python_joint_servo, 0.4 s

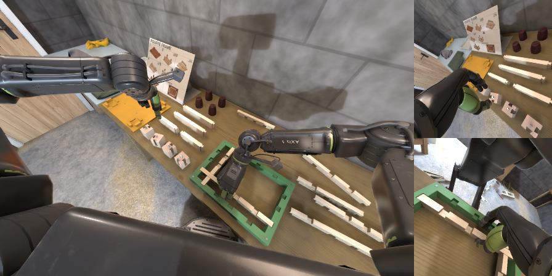R joints 83 26 -111 107 -64 64 96, 274 -48 53, -2 -5 -100, -89 45 0, 29, tips 15 25 124, 22 68 125, 5 69 125, -10 40 67, -21 39 59. L joints 118 59 -111 128 66 -89 98, 440 264 254, 0 0 -100, -87 -50 0, 28, tips 15 -25 125, 23 -68 126, 6 -68 126, -10 -40 66, -22 -39 60. Torso joints 439. Base. Camera 96 15 600, 59 11 -80, 19 -98 0
right.servo_j([1.450, 0.455, -1.931, 1.868, -1.115, 1.112, 1.672])
right.gripper.move(0.029)
right.move_thumb(0.015, 0.025, 0.124)
right.move_index(0.022, 0.068, 0.125)
right.move_middle(0.005, 0.069, 0.125)
right.move_ring(-0.010, 0.040, 0.067)
right.move_little(-0.021, 0.039, 0.059)
left.servo_j([2.059, 1.031, -1.936, 2.237, 1.153, -1.549, 1.711])
left.gripper.move(0.028)
left.move_thumb(0.015, -0.025, 0.125)
left.move_index(0.023, -0.068, 0.126)
left.move_middle(0.006, -0.068, 0.126)
left.move_ring(-0.010, -0.040, 0.066)
left.move_little(-0.022, -0.039, 0.060)
torso.move(0.439)
base.move(0.000, 0.000, 0.000)

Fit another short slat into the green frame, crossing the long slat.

right.servo_j([1.551, 0.727, -1.925, 2.043, -1.094, 1.210, 1.599])
right.gripper.move(0.028)
right.move_index(0.023, 0.068, 0.125)
right.move_middle(0.006, 0.068, 0.125)
right.move_ring(-0.011, 0.040, 0.066)
left.move_thumb(0.016, -0.025, 0.125)
left.move_middle(0.007, -0.068, 0.125)
left.move_little(-0.021, -0.039, 0.060)
